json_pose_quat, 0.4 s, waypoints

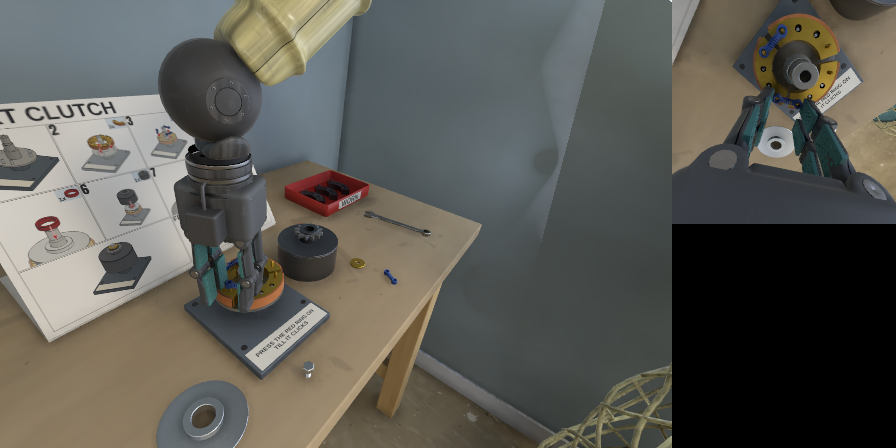R 853 -245 94, -1 0 -100, -94 34 0, 36. Camera 804 76 375, -20 -84 -50, -98 18 10
{"arm": {"position": [0.853, -0.245, 0.094], "rotation": [0.003, 0.575, -0.818, 0.000], "gripper": 0.036}}

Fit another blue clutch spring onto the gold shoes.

{"arm": {"position": [0.853, -0.245, 0.084], "rotation": [0.004, 0.575, -0.818, 0.000], "gripper": 0.034}}
